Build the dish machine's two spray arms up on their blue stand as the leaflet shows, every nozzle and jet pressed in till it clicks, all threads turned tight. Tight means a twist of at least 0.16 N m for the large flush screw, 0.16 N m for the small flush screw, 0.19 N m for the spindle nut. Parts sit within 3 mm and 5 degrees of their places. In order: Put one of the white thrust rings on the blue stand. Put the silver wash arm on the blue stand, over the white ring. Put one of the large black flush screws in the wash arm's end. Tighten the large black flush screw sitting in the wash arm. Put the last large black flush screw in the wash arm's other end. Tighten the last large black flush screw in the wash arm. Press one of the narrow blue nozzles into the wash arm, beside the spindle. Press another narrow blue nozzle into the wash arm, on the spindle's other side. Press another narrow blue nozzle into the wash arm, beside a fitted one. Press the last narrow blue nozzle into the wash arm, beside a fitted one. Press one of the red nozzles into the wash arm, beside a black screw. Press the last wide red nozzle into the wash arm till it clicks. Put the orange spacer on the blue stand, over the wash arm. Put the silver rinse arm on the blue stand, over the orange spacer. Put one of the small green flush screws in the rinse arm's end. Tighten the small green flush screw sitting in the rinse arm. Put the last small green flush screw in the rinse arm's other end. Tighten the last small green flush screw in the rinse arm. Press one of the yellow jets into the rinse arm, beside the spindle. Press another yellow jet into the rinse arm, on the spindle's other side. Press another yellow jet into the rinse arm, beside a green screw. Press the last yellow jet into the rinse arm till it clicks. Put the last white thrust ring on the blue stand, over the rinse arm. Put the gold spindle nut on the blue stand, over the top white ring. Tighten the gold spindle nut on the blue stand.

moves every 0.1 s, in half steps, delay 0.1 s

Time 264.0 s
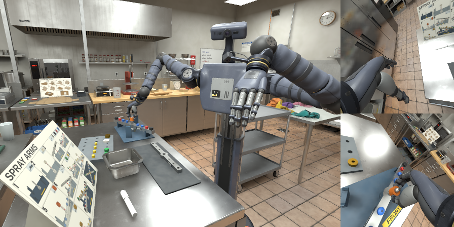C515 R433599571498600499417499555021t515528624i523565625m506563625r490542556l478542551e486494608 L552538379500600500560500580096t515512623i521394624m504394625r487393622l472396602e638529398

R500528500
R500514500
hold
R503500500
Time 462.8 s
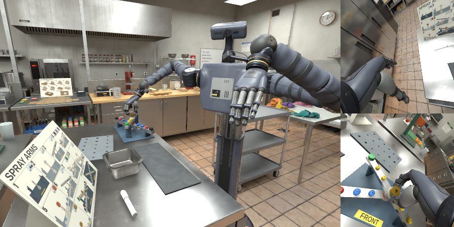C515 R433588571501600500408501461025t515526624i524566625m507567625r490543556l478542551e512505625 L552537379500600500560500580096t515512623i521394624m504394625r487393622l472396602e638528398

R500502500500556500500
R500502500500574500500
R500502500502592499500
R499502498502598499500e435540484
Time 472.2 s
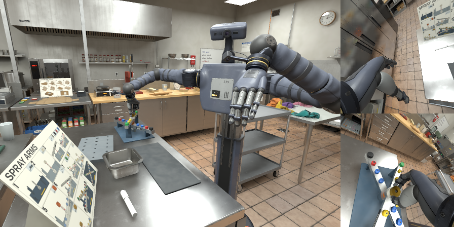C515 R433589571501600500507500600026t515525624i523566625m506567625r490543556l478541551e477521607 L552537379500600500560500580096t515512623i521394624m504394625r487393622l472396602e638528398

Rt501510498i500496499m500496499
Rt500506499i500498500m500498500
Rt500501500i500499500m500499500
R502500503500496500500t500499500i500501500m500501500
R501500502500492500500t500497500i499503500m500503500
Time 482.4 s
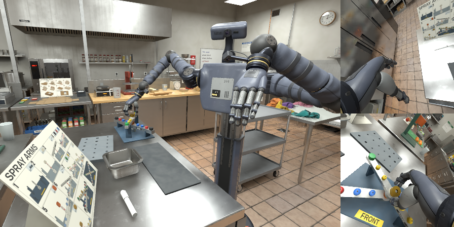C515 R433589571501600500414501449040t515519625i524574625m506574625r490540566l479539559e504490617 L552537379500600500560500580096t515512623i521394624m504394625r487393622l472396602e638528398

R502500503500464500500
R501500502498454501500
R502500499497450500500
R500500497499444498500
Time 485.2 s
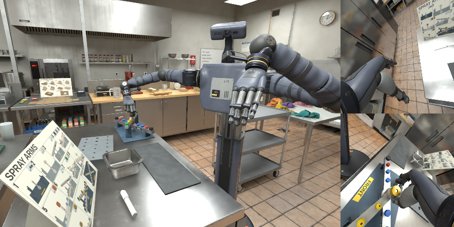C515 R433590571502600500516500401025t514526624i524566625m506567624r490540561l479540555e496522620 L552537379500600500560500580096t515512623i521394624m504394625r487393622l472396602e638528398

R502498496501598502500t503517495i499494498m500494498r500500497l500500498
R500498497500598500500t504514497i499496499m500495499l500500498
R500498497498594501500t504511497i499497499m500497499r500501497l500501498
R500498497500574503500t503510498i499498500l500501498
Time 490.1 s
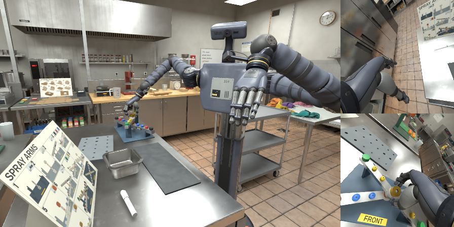C515 R433589570502600500407502463040t515519624i524574625m506574625r490541565l479539559e505492618 L552537379500600500560500580096t515512623i521394624m504394625r487393622l472396602e638528398

R498500501498476501500e483474483
R500500503501476502500e505512507
R500500503501476502500e524546527
R501500502500468500500
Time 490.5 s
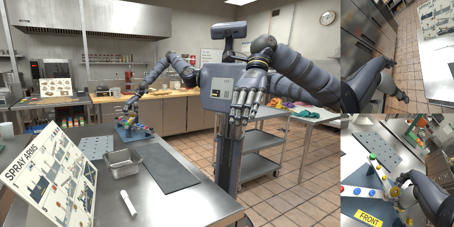C515 R433589571501600500416501445040t515519624i524574625m506574625r490540566l479539559e506494619 L552537379500600500560500580096t515512623i521394624m504394625r487393622l472396602e638528398

R500500500499456498500
R500500497499450498500
R500500497498446501500
R502500499498432501500
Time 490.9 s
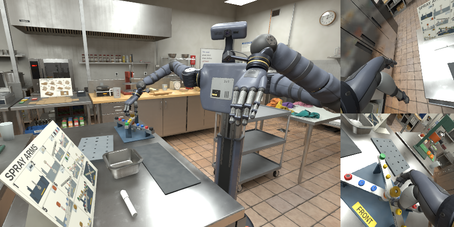C515 R433589571501600500441500420040t515519624i524574625m506574625r490540566l479539559e510511625 L552537379500600500560500580096t515512623i521394624m504394625r487393622l472396602e638528398

R502500499500414500500
R500500500500404500500
R499500498500402500500
R499500498500402500500
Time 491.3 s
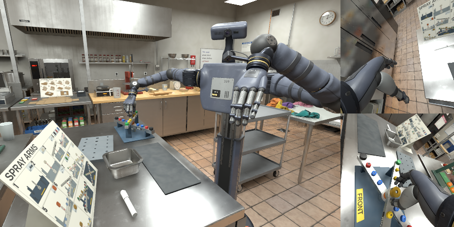C515 R433589571501600499496499400040t515519624i524574625m506574625r490540566l479539559e499523622 L552537379500600500560500580096t515512623i521394624m504394625r487393622l472396602e638528398

R500500500500402500500
R501500502500402500500
R501500502502404499500
R501502502502436499500
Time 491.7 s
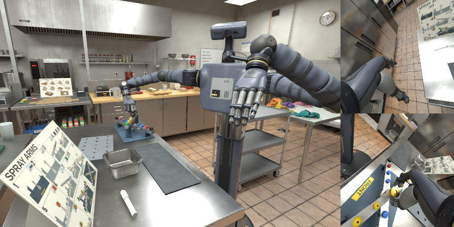C515 R434589570501600499571498429040t515519624i524574625m506574625r490540566l479539559e483523612 L552537379500600500560500580096t515512623i521394624m504394625r487393622l472396602e638528398

R500502500502474499500
R501502504
hold
Rt500502500i500498500m500498500
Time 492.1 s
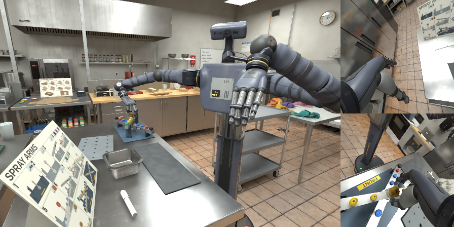C515 R433589571502600499578498438040t515519624i524574625m506574625r490540566l479539559e481523610 L552537379500600500560500580096t515512623i521394624m504394625r487393622l472396602e638528398

R500502500501502502500t500505500i500496500m500496500
R498502501
R500500503500504500500t500504500i500496500m500496500
R501500502500506500500t500499500i500496500m500496500
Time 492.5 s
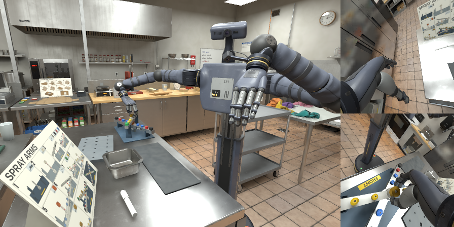C515 R433589571501600499578499437033t515523624i524570625m506570625r490540566l479539559e481523611 L552537379500600500560500580096t515512623i521394624m504394625r487393622l472396602e638528398

R503500500502508499500t501506499i500498500m500498500
R503500500502510499500t502517496i499494499m500494498r500500498l500500498
R500500500500538500500t502526492i499491497m500491496r500500497
R499500498500574500500t502520494i499493498m500493497l501500497
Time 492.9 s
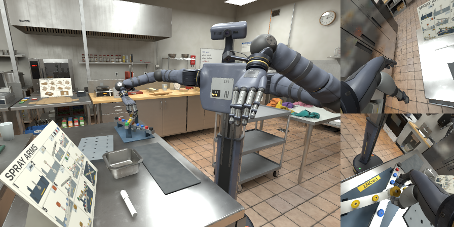C515 R433590571501600500572499430026t515526624i523566625m506567624r490540565l479539559e484523613 L552537379500600500560500580096t515512623i521394624m504394625r487393622l472396602e638528398

R502498499500594500500t502521494i499491498m499491497r500500497e575504545
R502498499501598502500t501519495r500500497l501501497
R500500497500596500500i499492498
R499500498500596500500t502516496i499493498m500492498r500500497l500500498
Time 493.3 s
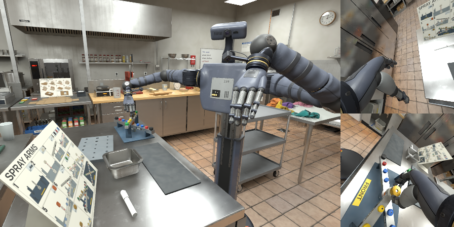C515 R433590571501600500510500401025t515527624i524566625m506567624r490540561l479539555e499522622 L552537379500600500560500580096t515512623i521394624m504394625r487393622l472396602e638528398

R497500500501598502500t502514496i499495498m500494498l500500498
R497500500501596502500t502512497i499496499m500495499r500501497l500500498
R498500501500578500500t501511497i499497499l500501498
R498500501500556500500
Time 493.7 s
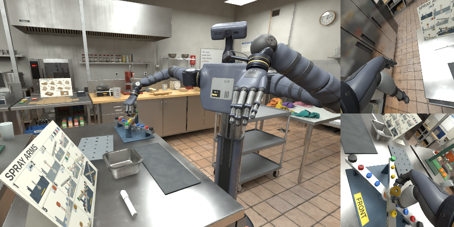C515 R433590571501600500443501418025t515527624i524567625m506567625r490541558l479540553e510510625 L552537379500600500560500580096t515512623i521394624m504394625r487393622l472396602e638528398

R496500501500544500500t501510498i499496499r499501499l500501499
R497500502500540500500r499501499l500501499
R497500502501540502500t501512497e468412461
R498500501501536502500e467426460
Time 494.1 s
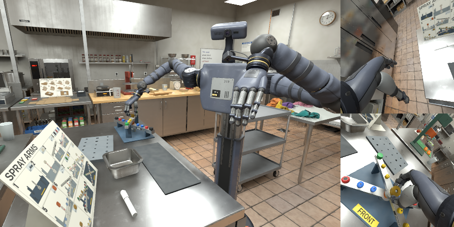C515 R433590571501600500417501444026t516526624i524567625m506567625r490542557l478541551e506494619 L552537379500600500560500580096t515512623i521394624m504394625r487393622l472396602e638528398

R500500500499528498500t499511497r500502499l500501499
R498500501499526498500
R498500501500528500500
R500500503500528500500
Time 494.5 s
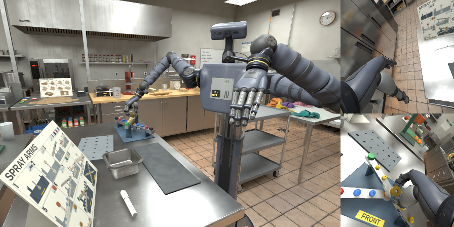C515 R433590571502600500408501460026t515526624i523566625m506567625r490543556l478542551e507494620 L552537379500600500560500580096t515512623i521394624m504394625r487393622l472396602e638528398

R500500503500528500500
R498500501502528499500
R498500501502548499500
R500500503502576499500
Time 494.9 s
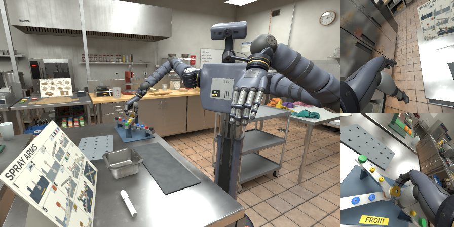C515 R433590571502600500401502489026t515526624i523566625m506567625r490543556l478542551e508503623 L552537379500600500560500580096t515512623i521394624m504394625r487393622l472396602e638528398

R500500503502592499500
R500500503503598500500
R500500503503598500500
R500500503502598499500
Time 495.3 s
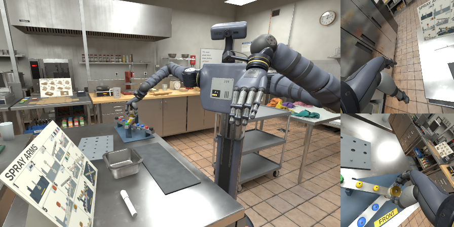C515 R433590571501600499413501549026t515526624i523566625m506567625r490543556l478542551e496512620 L552537379500600500560500580096t515512623i521394624m504394625r487393622l472396602e638528398

R501500504500598497500
R501500504502598496500
R502500503503598498500
R502500503503596498500
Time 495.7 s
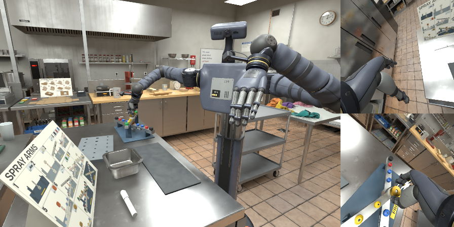C515 R433590571501600499468501595026t515525624i523566625m506567625r490543556l478542551e481518610 L552537379500600500560500580096t515512623i521394624m504394625r487393622l472396602e638528398

R502500503500568497500
R504500502500530497500
hold
R504500502500500500500
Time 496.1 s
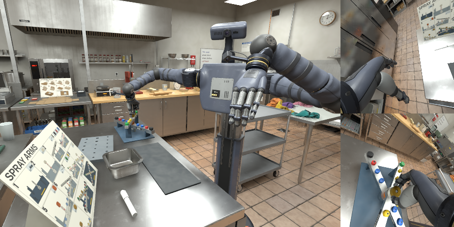C515 R433590571501600500508500600026t515525624i523566625m506567625r490543556l478542551e477519606 L552537379500600500560500580096t515512623i521394624m504394625r487393622l472396602e638528398

hold
Rt501510498i500497499m500496498
R502500503499498498500t501505499i500499500m500498499
Rt500499500i500501500m500501500
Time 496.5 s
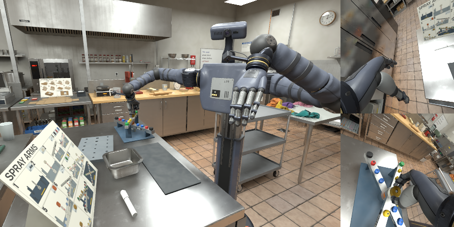C515 R433590571501600500507500600027t515525624i524566625m506567625r490543556l478542551e477519606 L552537379500600500560500580096t515512623i521394624m504394625r487393622l472396602e638528398

R504500502500494500500t500498500i500502500m500502500
R503500500500490500500t500498500i500503500m500503500
R501500502499464498500t499497500i500504500m500504500
R498500501497428500500t499496500i500505500m500505500r500499502l500499501e539488531
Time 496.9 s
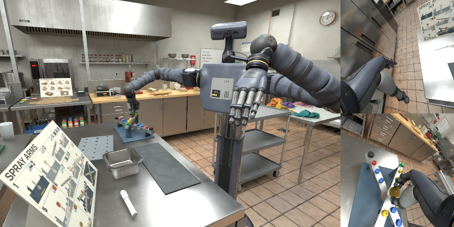C515 R433590571502600500487501599034t515521624i524570625m506570625r490543556l478542551e478518608 L552537379500600500560500580096t515512623i521394624m504394625r487393622l472396602e638528398

R500498500498408501500r500498506l501498505
R503498500498402501500t500498500i500503500m500503500r500498504l500498504
R503500500498402501500t501500500i500502501r500498506l501498506e573470542
R502500499498402501500r500499505
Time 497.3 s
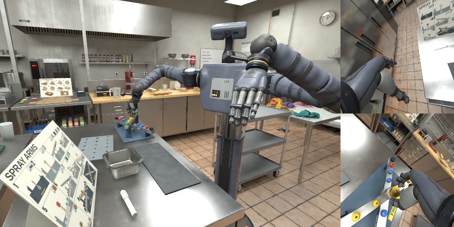C515 R433590572502600500430501572040t515519624i524573625m506574625r490541561l478540555e491513617 L552537379500600500560500580096t515512623i521394624m504394625r487393622l472396602e638528398

R499500498498402501500r500499505l501499504
R499500498498402501500r500500502e577468527
R500498497498402501500r500500501
R502500499497404500500r500500501l500500501
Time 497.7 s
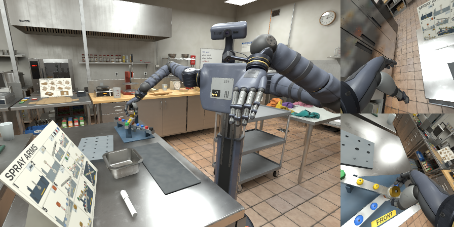C515 R433590571502600501400502497040t515519624i524574626m506574625r490540565l479539559e506505623 L552537379500600500560500580096t515512623i521394624m504394625r487393622l472396602e638528398

R500498500496424501500
R498498501497454502500
R497498500497472502500
R500498500498476501500
